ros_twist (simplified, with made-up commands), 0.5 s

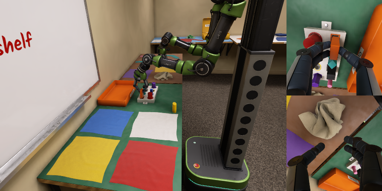R 473 -341 152, -1 0 -100, -70 71 1, 43, tips 0 -30 145, 12 30 147, -12 30 147. L 575 78 83, -3 0 -100, 100 1 -3, 13, tips 0 15 145, 12 -14 147, -12 -15 146. Base. Camera 314 1162 614, 20 -87 -46, -98 -20 -6

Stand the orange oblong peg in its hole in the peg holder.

right_twist: {linear: {x: 0.000, y: 0.000, z: 0.000}, angular: {x: 0.00, y: 0.00, z: 0.00}}
right_gripper: {position: 0.043}
right_thumb: {thumb_x: 0.000, thumb_y: 0.000, thumb_z: 0.000}
right_index: {index_x: 0.000, index_y: 0.000, index_z: 0.000}
right_middle: {middle_x: 0.000, middle_y: 0.000, middle_z: 0.000}
left_twist: {linear: {x: 0.000, y: 0.001, z: -0.022}, angular: {x: 0.00, y: 0.00, z: 0.01}}
left_gripper: {position: 0.000}
left_thumb: {thumb_x: 0.000, thumb_y: 0.002, thumb_z: 0.002}
left_index: {index_x: 0.000, index_y: 0.000, index_z: 0.000}
left_middle: {middle_x: 0.000, middle_y: 0.000, middle_z: 0.000}
cmd_vel: {linear: {x: 0.000, y: 0.000}, angular: {z: 0.000}}
